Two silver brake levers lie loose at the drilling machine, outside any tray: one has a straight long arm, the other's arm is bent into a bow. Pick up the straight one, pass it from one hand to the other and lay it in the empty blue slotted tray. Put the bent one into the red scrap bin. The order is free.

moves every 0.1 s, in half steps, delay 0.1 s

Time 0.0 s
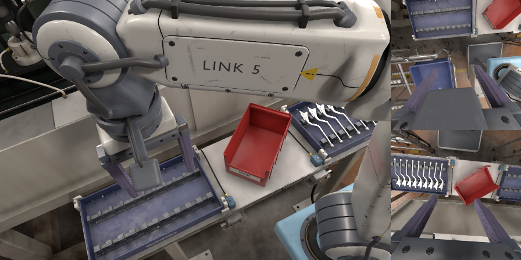C553 R565609381500600500409500459080e623548336 L477593296500600500591500541080e548546287

hold
L497502506499504501500
L492508517496508502500
L486516533495516503500
L480522549490522505495
L475530564489530506500
L469534577485536508500
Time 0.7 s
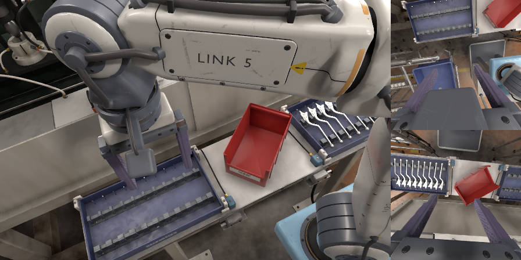C553 R565609381500600500409500459080e623548336 L475595301498600496594503533075e546546288

L465540587484542509500
L461542594482544511496
L460542598482546511500
L460542598482546511497
L460542598482546511500
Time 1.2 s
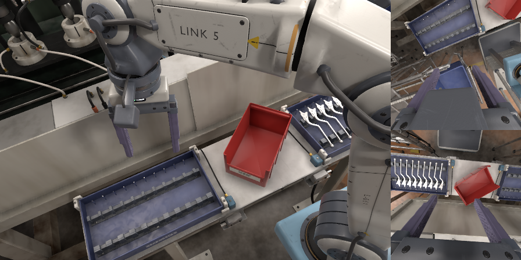C553 R565609381500600500409500459080e623548336 L468602316490599487599511507071e540547293

L460544598484546509500
L458544597484546509500
L457544599482546511496
L459542600482546511500
L459542600482546511497
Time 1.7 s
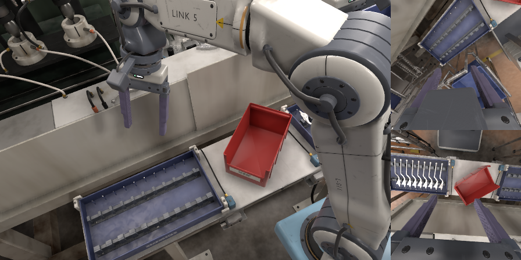C553 R565609381500600500409500459080e623548336 L459612338477595479594516471064e530552306

L459542600481546510500
L459542600482546511500
L459542600482546511500
L459542600482546511496
L459544600482546511500
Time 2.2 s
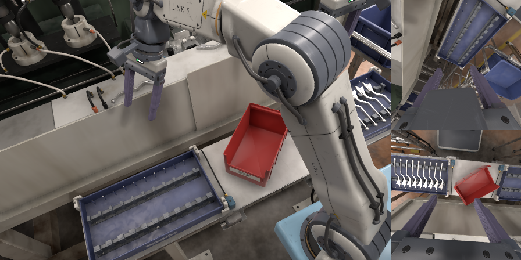C553 R565609381500600500409500459080e623548336 L451620358464590477579517441057e523560320

L459544603482546511497
L459542603482546511500
L459542603482546511500
L459542603482546511500
L459542603482546511496
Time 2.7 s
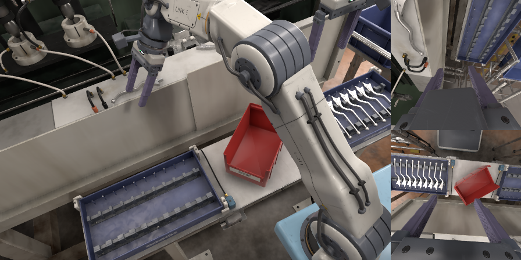C553 R565609381500600500409500459080e623548336 L444627376452585478558513420054e519569332

L460540601482546511500
L463540598484544509500
L465536590485540508500
L470532578488534508500
L474524562489528506500
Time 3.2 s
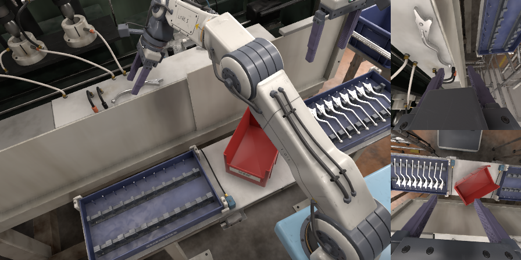C553 R565609381500600500409500459080e623548336 L436636397440579485528504404050e514589347

L481518548492522506497
L489512530495514503497
hold
hold
hold
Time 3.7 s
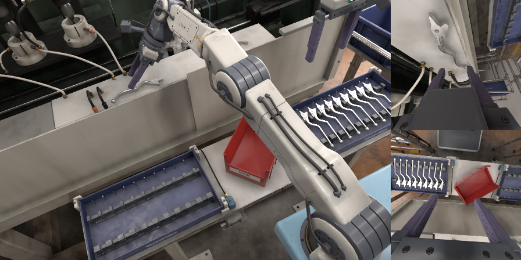C553 R565609381500600500409500459080e623548336 L433639405437577489517500401047e513599351

L499500501
hold
hold
hold
L499500499500500500483
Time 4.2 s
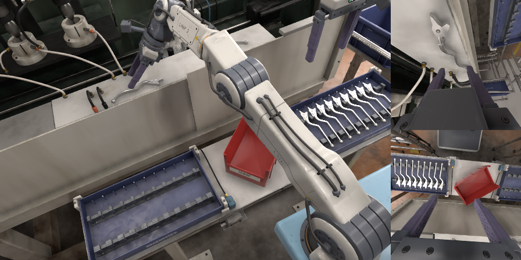C553 R565609381500600500409500459080e623548336 L433639405437577489517500401047e513599351

L494512497
L488524495500500500483
L484538494
L483544495
L486542495
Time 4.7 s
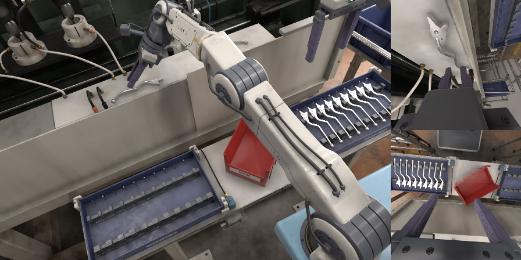C553 R565609381500600500409500459080e623548336 L431642405437577489517500401018e512600351

L489534498
L493522499
hold
hold
L501500499500500500496
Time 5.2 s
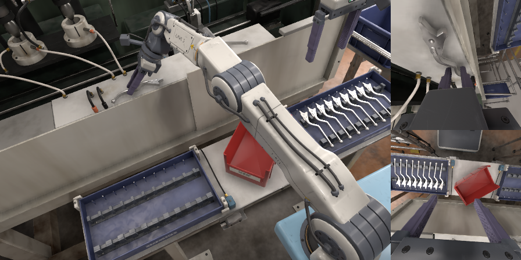C553 R565609381500600500409500459080e623548336 L429649404437577489517500401018e511601351

hold
hold
hold
hold
L500500500501500501486
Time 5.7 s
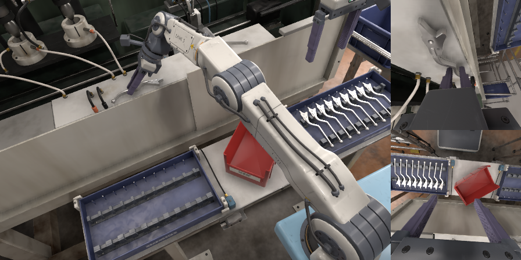C553 R565609381500600500409500459080e623548336 L429649404437577489517500401014e511601350

hold
hold
L500500500500500500500
hold
hold
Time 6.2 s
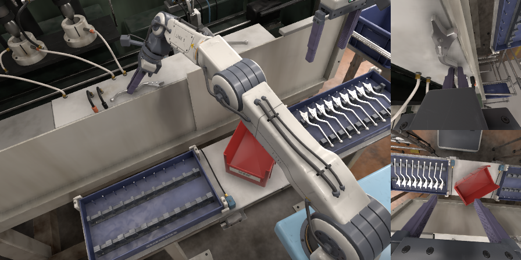C553 R565609381500600500409500459080e623548336 L429649404436576490517500401006e511600350

hold
R497502506499506501500
R491506513495510503500
R484510523492518506500
R480514531490526508496
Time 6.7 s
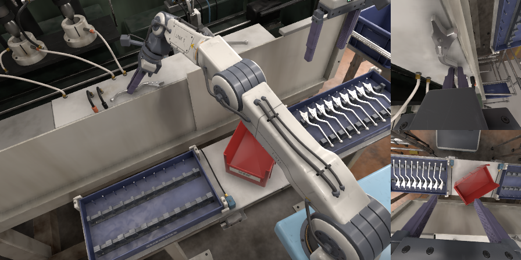C553 R564610382499600499408499462080e623548337 L429649404436576489517500401006e511600350

R474518538489534509500
R470522545485538511496
R464524551484542512500
R465524554484544512500
R463524556484546512500
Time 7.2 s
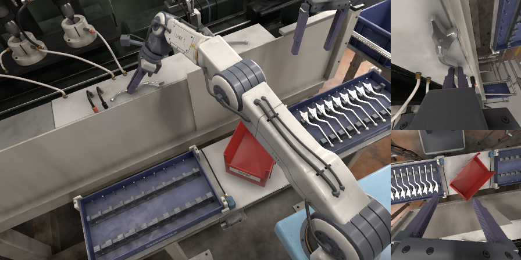C553 R559614390491599491402490485074e618551344 L429649404436576490516500401006e511600350

R463524556484546512496
R463524556482546514500
R462524554482544514500 L501498501
R460524556482544514500 L510486498
R462524557482544514496 L522472496
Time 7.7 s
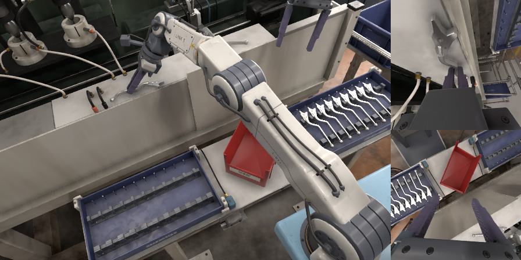C553 R550619402477596483404481521070e612557356 L429649404436576489517500401006e511600350

R462524557482546514500 L542454492500498500500
R462524557482546514500 L562444485501494499500
R462524557484546512500 L588448474501482499500
R462524557484546512495 L610458462501472496500
R462524557484546512500 L629474452503462494500
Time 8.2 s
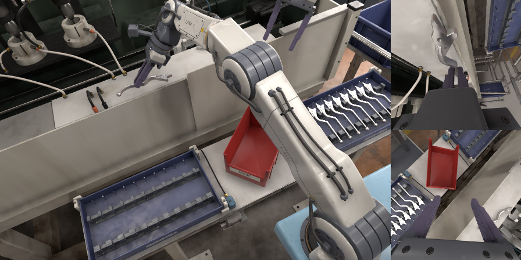C553 R543624414464591481417478552061e609564366 L442639401437577486523501403006e519585347

R462524560482546514500 L637484446503456494500
R462524560482544514500 L642496444504452493500
R462522560482546514496 L643504443503450494500
R462522560482546514500 L642518444503450494500
R462522560485546514500 L642532444503452494500
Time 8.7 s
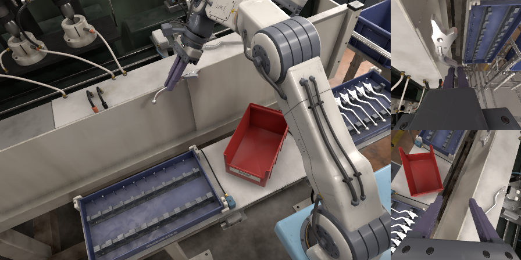C553 R536628424451586483437479575057e607570373 L467638391446579472549502413006e529575343

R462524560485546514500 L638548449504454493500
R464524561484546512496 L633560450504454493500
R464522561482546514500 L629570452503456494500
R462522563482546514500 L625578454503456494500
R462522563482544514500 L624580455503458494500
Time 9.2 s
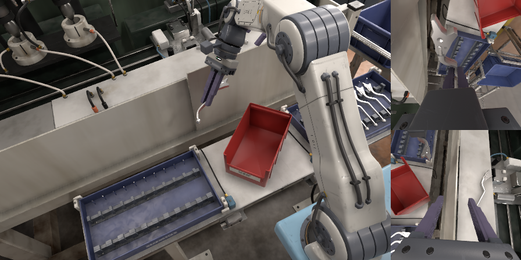C553 R528633438439579492469486594053e605578380 L495650380461582458575502434006e539569342

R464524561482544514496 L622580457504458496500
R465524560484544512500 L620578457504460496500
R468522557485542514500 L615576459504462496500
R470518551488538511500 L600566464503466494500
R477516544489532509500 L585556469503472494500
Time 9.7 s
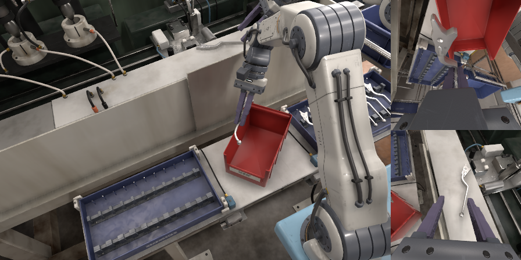C553 R521638449431573502498495600049e602587385 L518666372475584451590501456006e545570343

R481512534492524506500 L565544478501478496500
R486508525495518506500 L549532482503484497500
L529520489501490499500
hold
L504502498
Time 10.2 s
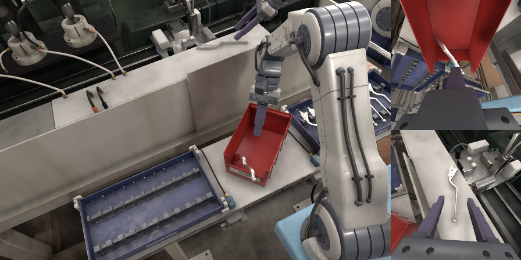C553 R519639454430571507510500599049e601590387 L528672368482585450594500466000e547571344

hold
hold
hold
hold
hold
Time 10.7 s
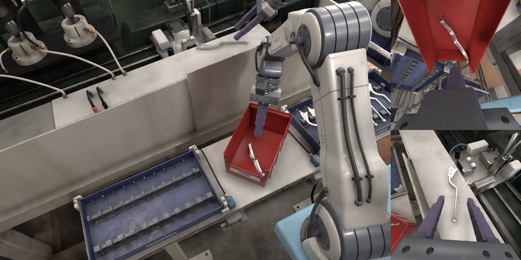C553 R519639454429570508511500599049e601590386 L528672368482585450594500467000e547571344

hold
L501506499503496500510
L501516499507490501509
L500526497511484499500
L500536497517478499506
L500546497521472497500
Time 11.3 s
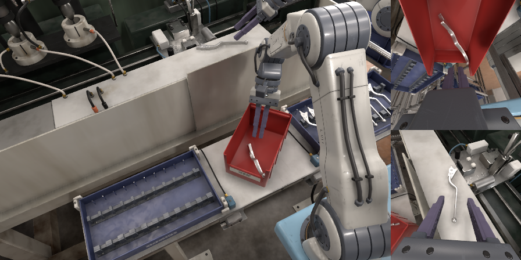C553 R519639454429570508510500599049e601590386 L528675368485587452596501472008e545570344

L500554497525468499506
L500558497528464499500
L500560497530462497507
L500562497531462498500
L498564496530462497505
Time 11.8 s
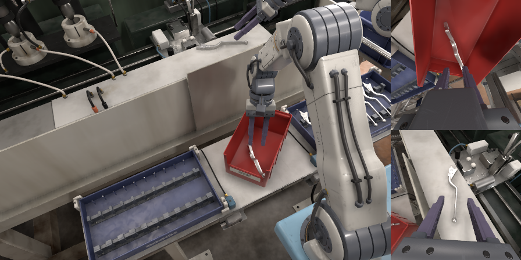C553 R519639454429570508510500599049e601590386 L528686367496594466600503495027e541570342

L498570496528466499500
L498574493524470497500
L500574492517480499500
L501570490
L502558491
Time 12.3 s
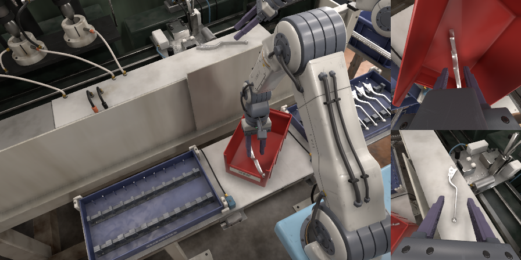C553 R519639454429570508510500599049e601590386 L528700366502598482599500516032e536573345

L501544493
L501526496
hold
hold
L500500500500500500490
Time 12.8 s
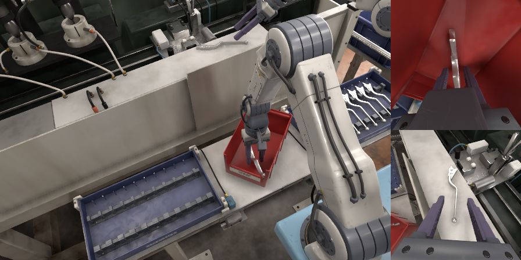C553 R519639454429570508510500599049e601590386 L528707365503598483599500517032e535577348

hold
hold
hold
L500500500500500500478
hold
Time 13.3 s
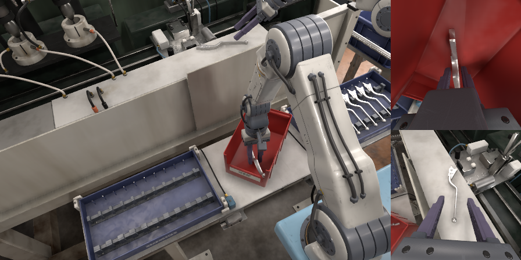C553 R519639454429570508510500599049e601590386 L528707365503598483599500517014e535577348

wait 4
L502492507501502499500
L504484514503504494500
L508484518505510491500
L512490519508516485500
L521498522512524481500
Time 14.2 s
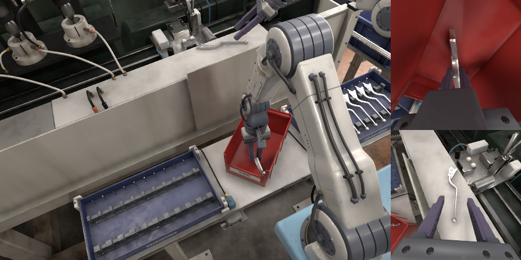C553 R519639454429570508510500599049e601590386 L529705367505599484599497514013e535576347

R500502500500500500479 L525500523516528477500
R496512502 L527502524517530475500
R493526505499498499482 L527502524516530474500
R488540508 L524502521513528477500
R486546506 L522504517512524481500
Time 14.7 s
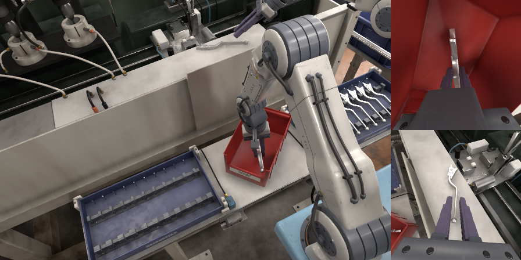C553 R518641455430571508510500599014e601591387 L533705371517598491598483496013e533577347

R486542504500498500500 L515512511509516487500
R490534502 L510520507505510491500
R493522502 L504518504
L501510501501502499500
hold
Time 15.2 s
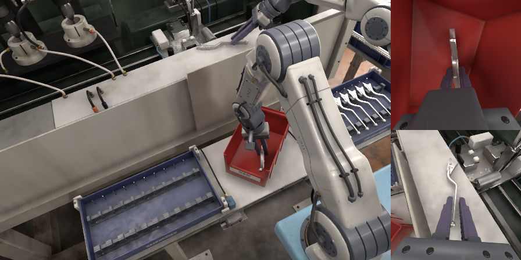C553 R516649456430571506509500600014e599597389 L536708373525597493595474483013e531580348

R500500500500500500486 L501502499500500500517
hold
L500500500
hold
hold
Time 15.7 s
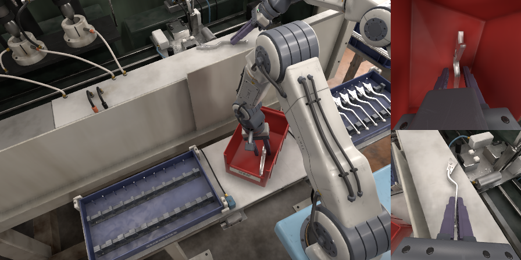C553 R516649456430571506509500600005e599598389 L536708373525597494595474483030e531580349

hold
L500482500
L500464500
L499436499
L497416500
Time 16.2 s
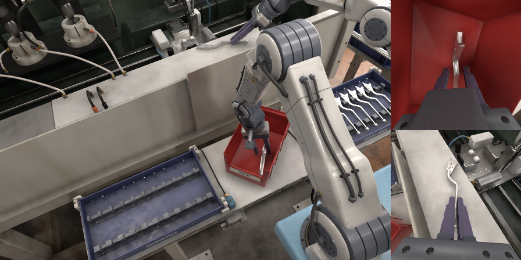C553 R516649456430571506509500600005e599598389 L536705373525597494595474483030e531579348

L497392500
L494374500
L489362501499494499500
L480360501496486499500
L468376503494474497500
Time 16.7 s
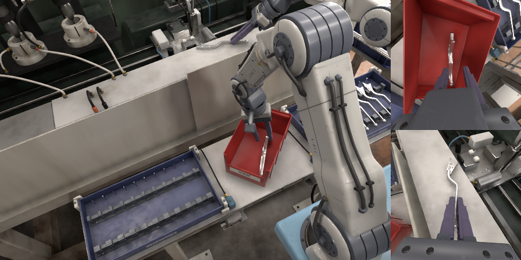C553 R516649456430571506509500600005e599598389 L534680374526596494595474486030e536563333

L456398507491462498500
L448422507490454496500
L447440508488450495500
L447450508488450495500
L447456508488450495500
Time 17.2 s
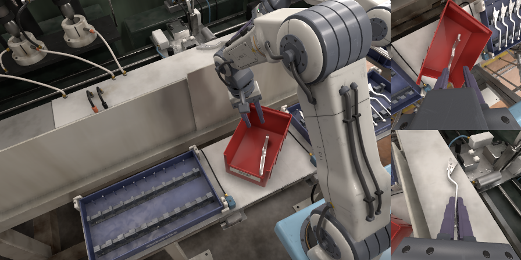C553 R516649456430571506509500600005e599597389 L526664375529596496595472512030e535559326

L445458510488450495500
L445460510488450495500
L445460510487450496500
L444460509487450496500
L444460509489450498500
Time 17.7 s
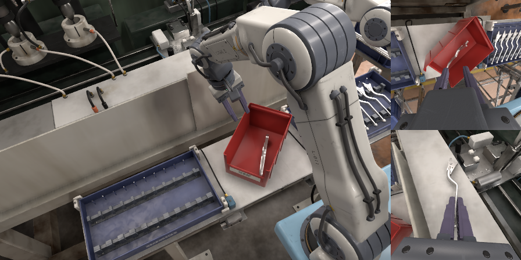C553 R516649456430571506509500600005e599597389 L515656377533594499584471546030e530559324

R500498500 L444460509490450496500
R500486500 L447460508490450496500
R500468500 L445458510490450496500
R498444496 L445458510490450496500
R496428486 L445458510490450496500
